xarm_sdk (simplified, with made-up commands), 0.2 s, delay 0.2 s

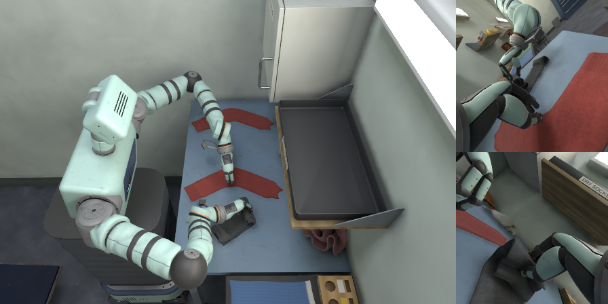R 533 -69 59, 54 20 -82, 77 29 58, 6, tips 11 24 105, 18 42 105, 2 44 109. L 462 82 40, 4 -13 -99, -28 95 -14, 9, tips 13 -29 104, 18 -50 105, 3 -50 105. Base. Camera 485 -621 1072, -2 63 -77, 100 0 -2
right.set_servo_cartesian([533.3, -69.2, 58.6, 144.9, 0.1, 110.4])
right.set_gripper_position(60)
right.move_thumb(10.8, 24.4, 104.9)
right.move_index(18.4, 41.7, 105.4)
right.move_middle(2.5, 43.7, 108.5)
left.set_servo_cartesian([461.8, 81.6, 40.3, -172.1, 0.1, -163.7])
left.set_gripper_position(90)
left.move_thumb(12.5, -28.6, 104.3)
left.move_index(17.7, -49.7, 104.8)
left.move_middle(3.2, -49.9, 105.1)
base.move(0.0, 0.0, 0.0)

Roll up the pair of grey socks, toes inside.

right.set_servo_cartesian([513.5, -74.0, 52.5, 138.5, 0.2, 116.7])
right.set_gripper_position(0)
right.move_thumb(17.4, 65.1, 84.0)
right.move_index(14.1, 16.3, 89.9)
right.move_middle(5.4, 24.9, 96.9)
left.set_servo_cartesian([461.7, 81.3, 40.4, -172.1, 0.1, -163.7])
left.set_gripper_position(95)
left.move_thumb(12.6, -28.4, 104.4)
left.move_index(17.7, -49.8, 104.8)
base.move(-0.1, 0.0, 0.0)
